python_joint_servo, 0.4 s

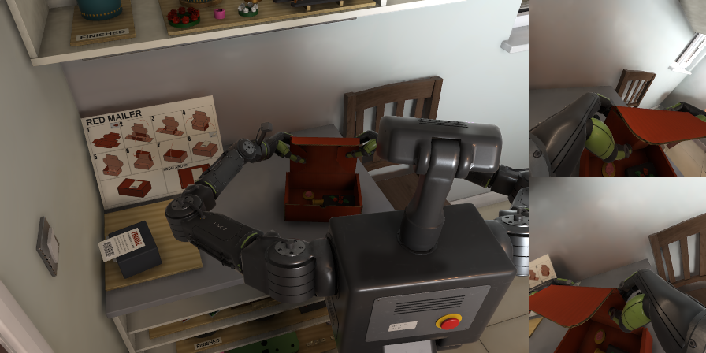R joints 65 44 -71 98 53 -28 91, 590 -47 944, 11 86 -50, 99 -13 0, 2, tips 15 32 122, 23 49 124, 5 49 122, -10 40 60, -21 40 55. L joints 72 44 -78 78 124 -30 19, 611 98 943, -11 -86 -50, -99 13 -1, 39, tips 14 -8 124, 23 -68 125, 6 -57 126, -10 -40 66, -21 -39 60. Torso joints 363. Base. Camera -445 299 1794, 75 -6 -66, -11 -99 -3
right.servo_j([1.126, 0.760, -1.248, 1.711, 0.925, -0.485, 1.592])
right.gripper.move(0.002)
right.move_thumb(0.015, 0.032, 0.122)
right.move_index(0.023, 0.049, 0.124)
right.move_middle(0.005, 0.049, 0.122)
right.move_ring(-0.010, 0.040, 0.060)
right.move_little(-0.021, 0.040, 0.055)
left.servo_j([1.260, 0.775, -1.366, 1.365, 2.163, -0.524, 0.325])
left.gripper.move(0.039)
left.move_thumb(0.014, -0.008, 0.124)
left.move_index(0.023, -0.068, 0.125)
left.move_middle(0.006, -0.057, 0.126)
left.move_ring(-0.010, -0.040, 0.066)
left.move_little(-0.021, -0.039, 0.060)
torso.move(0.363)
base.move(0.000, 0.000, 0.000)

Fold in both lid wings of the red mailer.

right.servo_j([1.126, 0.759, -1.248, 1.711, 0.923, -0.486, 1.593])
right.gripper.move(0.000)
right.move_thumb(0.015, 0.050, 0.116)
right.move_index(0.019, 0.036, 0.120)
right.move_middle(0.005, 0.040, 0.119)
right.move_ring(-0.010, 0.041, 0.058)
right.move_little(-0.021, 0.040, 0.053)
left.servo_j([1.261, 0.776, -1.367, 1.366, 2.163, -0.523, 0.327])
left.gripper.move(0.000)
left.move_thumb(0.016, -0.041, 0.118)
left.move_index(0.022, -0.056, 0.122)
left.move_middle(0.005, -0.045, 0.118)
left.move_ring(-0.010, -0.040, 0.062)
left.move_little(-0.021, -0.039, 0.056)
